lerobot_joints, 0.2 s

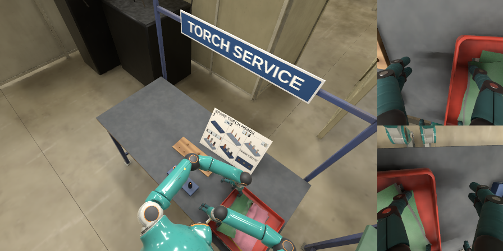R joints 86 28 -80 120 73 -75 21, 276 69 886, 0 21 -98, 1 98 21, 114, tips 0 -66 146, 12 65 147, -12 66 147. L joints 92 33 -84 79 -94 88 -25, 497 83 884, -1 19 -98, -1 -98 -19, 115, tips 0 67 145, 12 -66 147, -12 -65 147. Torso joints 482. Base. Camera 5 -29 2166, 41 41 -82, 70 -71 0
{"right_j1.pos": 86.0, "right_j2.pos": 27.5, "right_j3.pos": -79.6, "right_j4.pos": 119.6, "right_j5.pos": 73.5, "right_j6.pos": -75.3, "right_j7.pos": 20.5, "right_grip.pos": 91, "right_thumb_x.pos": 0.0, "right_thumb_y.pos": -66.2, "right_thumb_z.pos": 145.6, "right_index_x.pos": 11.5, "right_index_y.pos": 65.0, "right_index_z.pos": 147.1, "right_middle_x.pos": -11.5, "right_middle_y.pos": 65.7, "right_middle_z.pos": 146.8, "left_j1.pos": 91.9, "left_j2.pos": 32.7, "left_j3.pos": -84.1, "left_j4.pos": 78.8, "left_j5.pos": -93.6, "left_j6.pos": 87.9, "left_j7.pos": -25.3, "left_grip.pos": 91, "left_thumb_x.pos": 0.0, "left_thumb_y.pos": 66.7, "left_thumb_z.pos": 145.4, "left_index_x.pos": 11.5, "left_index_y.pos": -65.7, "left_index_z.pos": 146.9, "left_middle_x.pos": -11.5, "left_middle_y.pos": -65.4, "left_middle_z.pos": 146.7, "t1.pos": 481.8, "forward.pos": 0.0, "left.pos": 0.0, "turn_left.pos": 0.0}

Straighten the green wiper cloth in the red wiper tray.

{"right_j1.pos": 85.9, "right_j2.pos": 27.3, "right_j3.pos": -79.7, "right_j4.pos": 120.6, "right_j5.pos": 73.1, "right_j6.pos": -75.6, "right_j7.pos": 21.6, "right_grip.pos": 91, "right_thumb_x.pos": 0.0, "right_thumb_y.pos": -66.0, "right_thumb_z.pos": 145.6, "right_index_x.pos": 11.5, "right_index_y.pos": 65.0, "right_index_z.pos": 147.1, "right_middle_x.pos": -11.5, "right_middle_y.pos": 65.8, "right_middle_z.pos": 146.8, "left_j1.pos": 92.0, "left_j2.pos": 32.4, "left_j3.pos": -84.3, "left_j4.pos": 78.6, "left_j5.pos": -93.6, "left_j6.pos": 88.1, "left_j7.pos": -25.2, "left_grip.pos": 91, "left_thumb_x.pos": 0.0, "left_thumb_y.pos": 66.3, "left_thumb_z.pos": 145.4, "left_index_x.pos": 11.5, "left_index_y.pos": -65.7, "left_index_z.pos": 146.9, "left_middle_x.pos": -11.5, "left_middle_y.pos": -65.6, "left_middle_z.pos": 146.7, "t1.pos": 481.7, "forward.pos": 0.0, "left.pos": 0.0, "turn_left.pos": 0.0}
